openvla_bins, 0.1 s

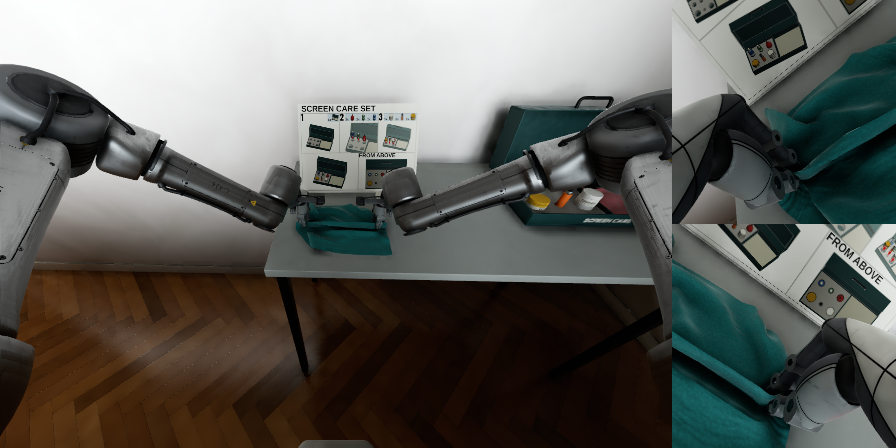R 130 -2 757, 0 74 67, 4 -67 74, 0, tips 17 42 134, 27 52 135, 6 53 135, -11 44 67. L -101 -8 764, 0 74 67, -4 67 -74, 0, tips 17 -43 134, 27 -53 135, 6 -53 134, -11 -44 66. Base. Head 0 42. Camera 523, 0 -74 -67

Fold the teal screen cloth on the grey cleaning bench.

128 128 128 128 128 128 0 128 128 128 128 128 128 128 128 128 128 128 127 128 128 128 128 128 128 0 128 128 128 128 128 128 128 128 128 128 128 127 128 128 128 128 128
